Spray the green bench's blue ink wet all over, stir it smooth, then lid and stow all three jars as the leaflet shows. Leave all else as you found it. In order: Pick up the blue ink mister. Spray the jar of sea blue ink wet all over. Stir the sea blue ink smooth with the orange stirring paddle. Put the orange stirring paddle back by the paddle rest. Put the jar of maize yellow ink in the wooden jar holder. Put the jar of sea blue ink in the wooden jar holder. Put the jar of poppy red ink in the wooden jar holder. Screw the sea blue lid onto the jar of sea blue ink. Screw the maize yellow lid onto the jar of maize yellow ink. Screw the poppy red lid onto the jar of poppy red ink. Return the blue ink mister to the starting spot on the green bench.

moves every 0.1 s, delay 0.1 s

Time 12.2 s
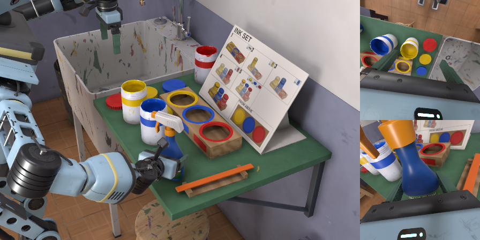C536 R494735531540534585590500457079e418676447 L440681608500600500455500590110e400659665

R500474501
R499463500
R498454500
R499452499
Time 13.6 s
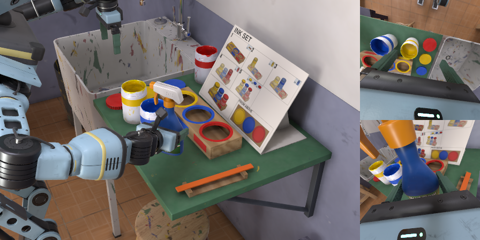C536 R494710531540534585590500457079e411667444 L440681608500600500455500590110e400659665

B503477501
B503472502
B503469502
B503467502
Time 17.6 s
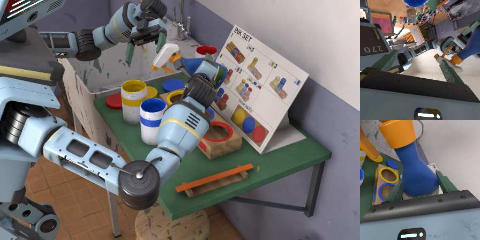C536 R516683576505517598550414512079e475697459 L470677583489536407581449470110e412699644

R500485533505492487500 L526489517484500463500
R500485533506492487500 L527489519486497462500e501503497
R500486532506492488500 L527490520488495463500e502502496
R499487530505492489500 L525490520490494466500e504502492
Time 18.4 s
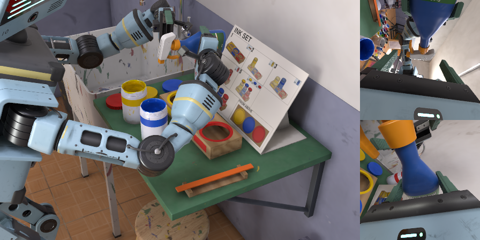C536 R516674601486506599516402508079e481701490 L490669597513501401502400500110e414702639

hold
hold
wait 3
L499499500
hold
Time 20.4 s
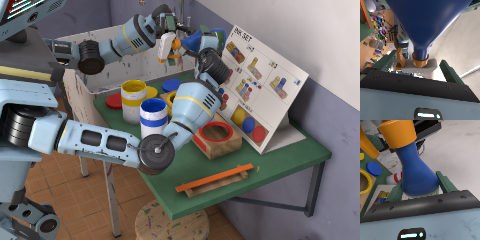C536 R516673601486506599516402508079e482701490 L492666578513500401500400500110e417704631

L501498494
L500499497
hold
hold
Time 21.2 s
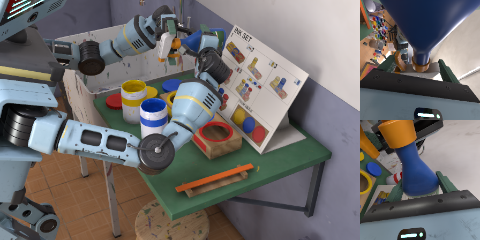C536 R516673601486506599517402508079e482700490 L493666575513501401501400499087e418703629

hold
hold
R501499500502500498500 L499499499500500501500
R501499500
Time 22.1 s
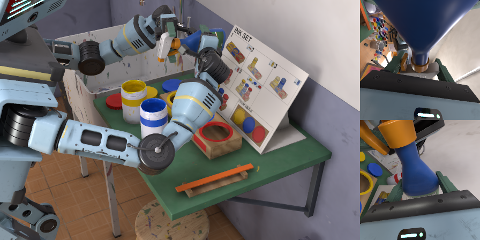C536 R516673600486506599517402509079e482700490 L492666575514501401499400499080e418704629

R490501495 L491499496
R494498496 L495501498
hold
hold
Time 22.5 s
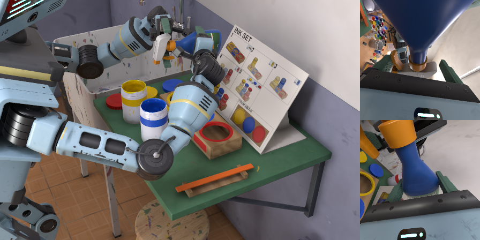C536 R512673599486506599515401508079e481702486 L489665573514500401500400500107e417707629

L500500500500500500460
L499499500500500500460
L499498500500500500461
hold
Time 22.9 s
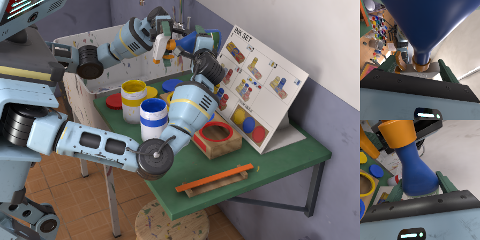C536 R512672599486506599517402508079e481701486 L489666573514501401500400499086e416708629

hold
hold
L500499499499500501530
R503500498 L502499497
R505501496 L506498495
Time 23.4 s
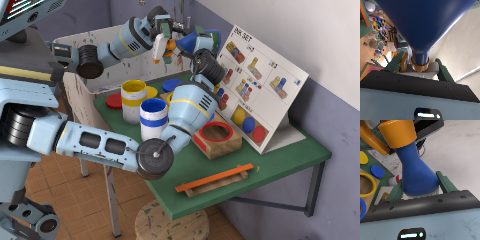C536 R512673598486506599517402508079e481701486 L489666573514501401500400499084e417707629

R507499495 L507499494
R507498495 L506500494
R504498497 L504500497
hold
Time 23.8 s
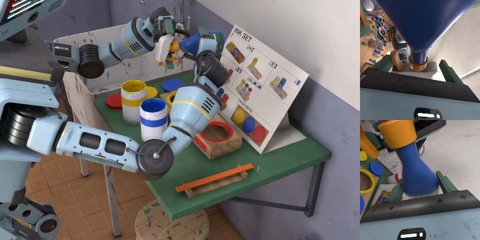C536 R515673597486506599515401508079e481702486 L492665571514500401500400500107e418705627

hold
L499500500500500500460
L500500500500500500460
L500499500500500500462
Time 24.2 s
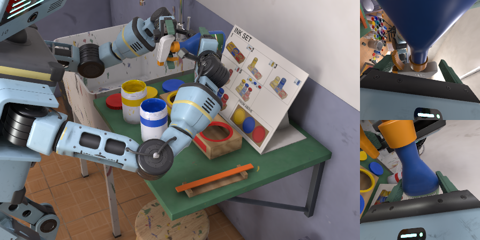C536 R515673596486506599516402508079e481702486 L492665571514500401500400500098e418705627

hold
hold
hold
L499499499500500501530
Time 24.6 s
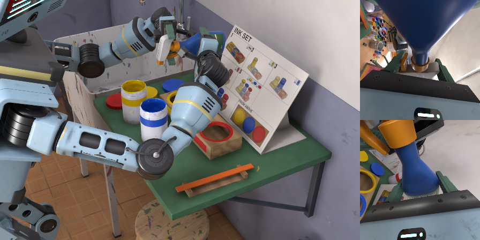C536 R515673596486506599517402509079e481701486 L492665571514501401499400499077e418705627

R504499501 L502499500
R506501502 L507498503
R508499502 L509500503
R508498502 L508500502
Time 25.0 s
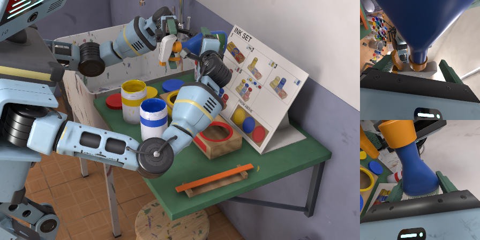C536 R517674597486506599515402508079e481701487 L494665571514501401500400499107e419703627

hold
L501500500
R500498500
L499500500500500500460
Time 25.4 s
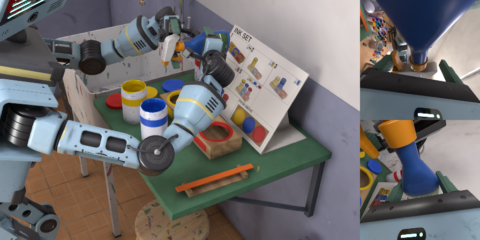C536 R519673597486506599515402508079e482701489 L496665572514501401500400499107e420701626

L499500500500500500460
L500500500500500500460
L500497500500500499468
L499498499
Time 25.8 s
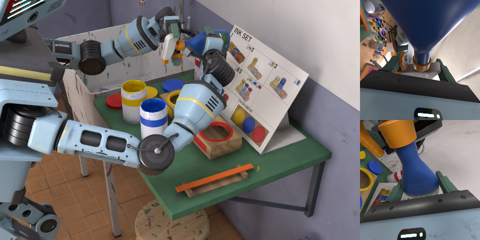C536 R519673597486507599518402509079e482700489 L496665572514501401500400499077e420701626

hold
R500500501 L499499500499500501530
R502499504 L501499503
R502500507 L503498507
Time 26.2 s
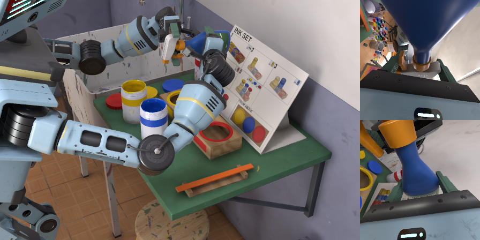C536 R520673597486506599517402508079e482700489 L496666572514501401500400499092e420701626

R502500509 L503499509
R503499508 L503500508
L502500504
R500498501
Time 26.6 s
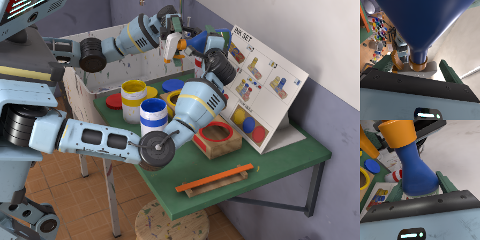C536 R521673601486506599515402508079e482700493 L497665575514500401500400500107e420699627

hold
L499500500500500500460
L500500500500500500460
L500500500500500500460
L499497500500500499471
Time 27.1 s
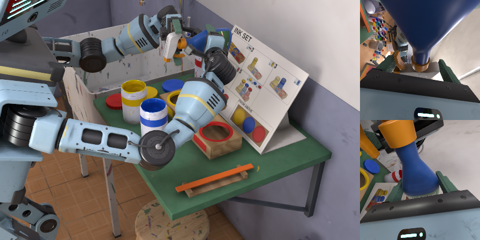C536 R521673601486506599516402508079e482699493 L497666575514500401500400500090e420699627

hold
L499499499
L499499500499500501530
R499499503 L497499503
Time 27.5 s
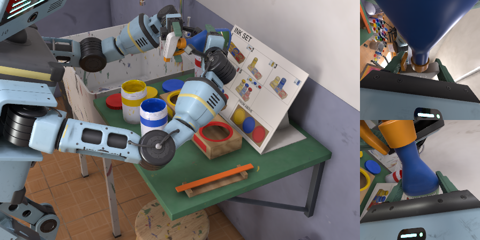C536 R520673601486506599517402509079e482699493 L497665575514501401499400499077e420699627

R497500506 L496498506
R495500508 L496499509e497499509
R495498508 L496501508e497501508
L497500505
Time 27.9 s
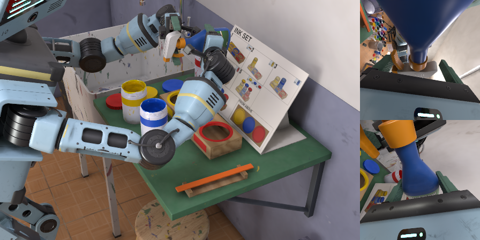C536 R520673603486506599515402508079e482700494 L496665577514500401500400500107e419700629

hold
R500497499
L500500499501500500460
L499500500501500500460
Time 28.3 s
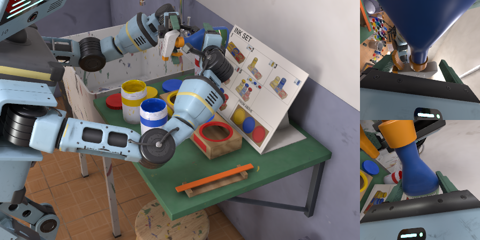C536 R519673604486506599515401508079e482700495 L496665579514500401500400500107e419700630

L499500500500500500460
L499497500499500500472
hold
L499499499
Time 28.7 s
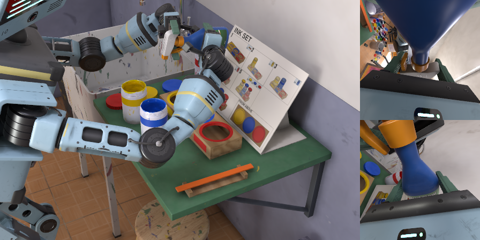C536 R519673604486507599517402509079e482699495 L496665579514501401499400499077e419700630

R500499500 L499499499500501501530
R497499500 L496499500
R492501501 L493498501
R490500502e500501494 L491500502
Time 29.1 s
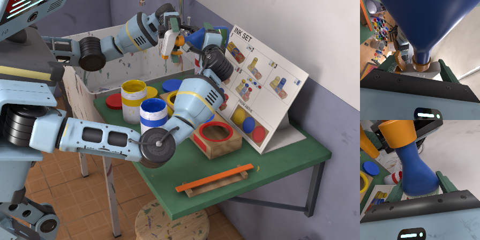C536 R519673604486506599516402508079e482699495 L495665579513501401500400499100e419700630

R491498502 L491500502
R494498500 L494500501
hold
hold
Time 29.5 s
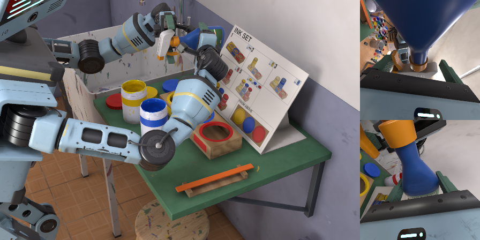C536 R515673605486506599515401508079e482700493 L492665580514501401500400499107e417703631

L500500500500500500460
L499500500500500500460
L499500500500500500460
L500498500499500499468
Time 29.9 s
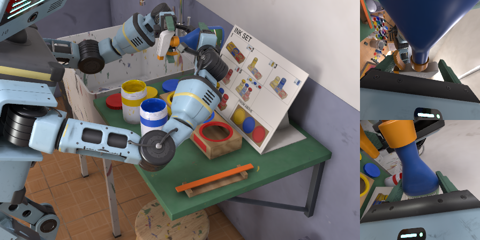C536 R515673605486505599516402508079e482700493 L492666579514501401501400499093e417704631

L499498499
R500499500
L499499499500500501530
R497499498 L496499497
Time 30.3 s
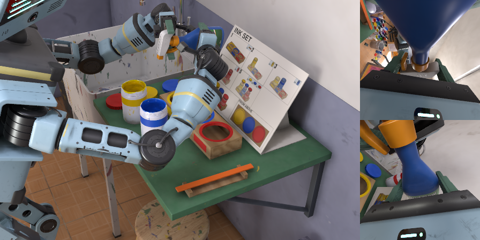C536 R515673605486507599517402509079e482699493 L492665580514501401499400499077e417704631

R494501496 L494498495499500501500
R492500494 L493499494
R493498494 L494500494
R496499496 L496500496
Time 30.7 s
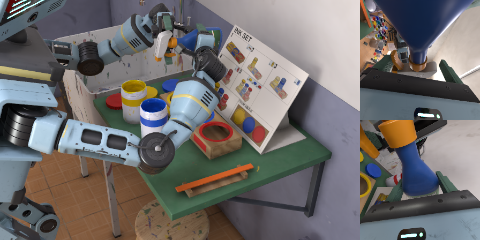C536 R513673603486506599515401508079e482701491 L490665578514500401500400500107e416706631

hold
hold
L500500500500500500460
R499498500 L499500500500500500460
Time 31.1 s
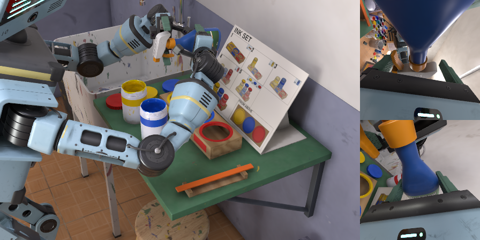C536 R512673603486506599515401508079e482701489 L489665577514500401500400500107e416707631

L499499500500500500461
L499497500
hold
hold
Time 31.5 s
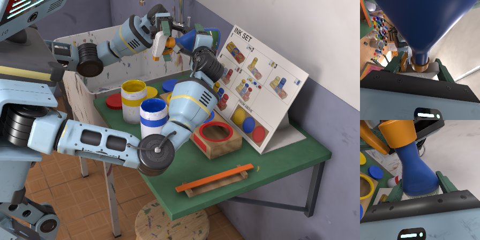C536 R512673603486506599517402509079e482700489 L489665577514501401499400499077e416707631

R501499500 L500499499499500501530
R504499498 L503499498
R508499497 L507499496
R509501496 L510498496
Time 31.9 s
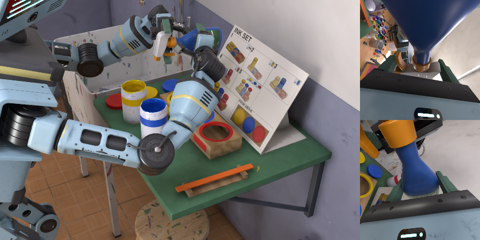C536 R513673602486506599516402509079e482700489 L490665576514500401500400500100e416706631

R509498496 L509500496
R505498497 L505501497
hold
hold
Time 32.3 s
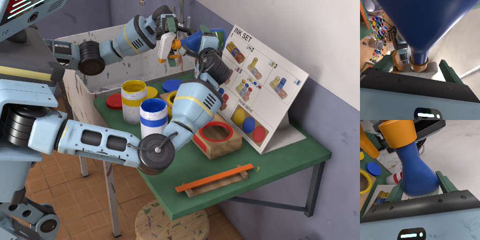C536 R516673601486506599515401508079e482700490 L493665575513500401500400500107e418703629

R500499500
L500500501500500500503
L499500506
L498499513
L496499524
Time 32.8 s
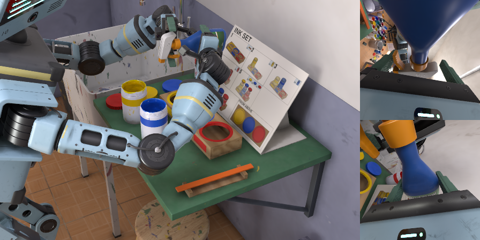C536 R516673601486506599515401508079e482700490 L493665576513500401500400500110e418703629

R500499499 L495499534
R502502497499501502500 L494500537
R506505494498503505500 L495500535
R514512487496507509500 L496500526
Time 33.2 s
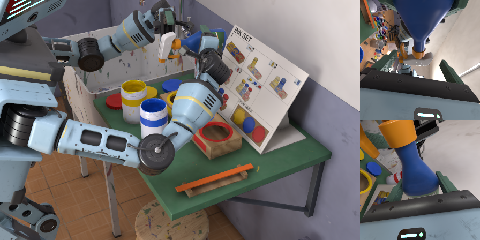C536 R517674600486506599516402508079e482700489 L491665589514500401500400500110e416702635

R521519479494510514500 L497499517
R528526470493513519500 L498499508
R533531466493515523500
R535533464494516525500 L500500500
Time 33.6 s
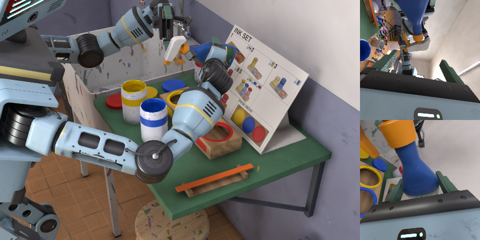C536 R525682592499513599537408512079e481700480 L490665597514500401500400500110e415701639

R535533464495516526500
R535532463496517526500
R535533463498517526500
R535533463500517526500
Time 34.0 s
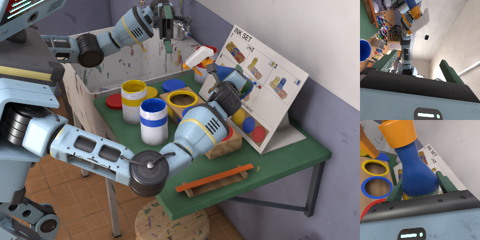C536 R541697576517523596572430505079e479700469 L490665597514500401500400500110e415701639

R535533463501516526500e497498490
R535532463503516526500
R535531464505517525500
R533531465506517524500
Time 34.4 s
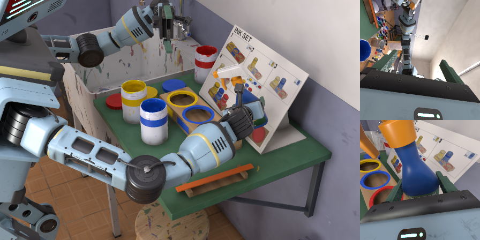C536 R556711559529531591592464483079e477700465 L490665597514500401500400500110e415701639

R530528468506515522500
R522520476505511516500
R513512485503507509500
R505504494502503504500
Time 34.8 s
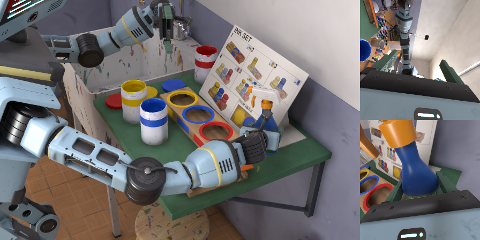C536 R568724545538534586592496461079e477702466 L490665597514500401500400500110e415701639

R501500498 L499500500
hold
hold
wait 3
R499497500
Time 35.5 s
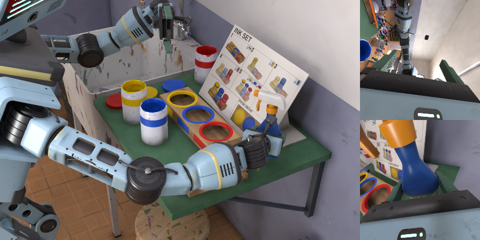C536 R569725544539534585591500458079e477702467 L490665597514500401500400500110e415701639

hold
hold
hold
R501503500500501500500
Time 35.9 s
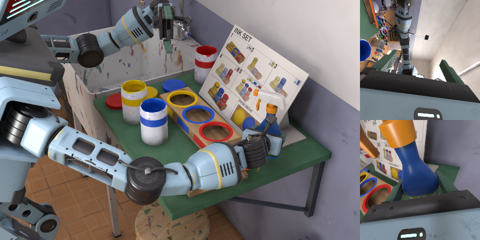C536 R569725544539534585591500458079e477702467 L490665597514500401500400500110e415701639

R501508500
R502515501
R503519501
R502518501
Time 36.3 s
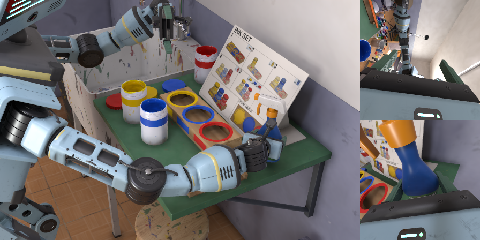C536 R570730544540534585590500457079e477704468 L490665597514500401500400500110e415701639

R501513500
R500507500
R500504500
hold
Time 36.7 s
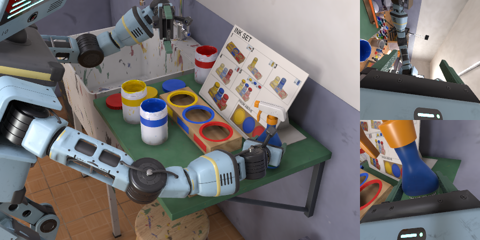C536 R571735544540534585590500457079e477707472 L490665597514500401500400500110e415701639

R499500500
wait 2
R500500500
R500501500
R500502500
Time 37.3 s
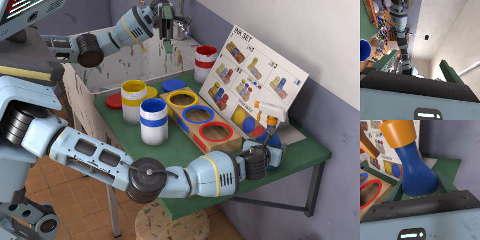C536 R571736544540534585590500457079e477707472 L490665597514500401500400500110e415701639

R500503500
hold
hold
R500504500499500500526
hold
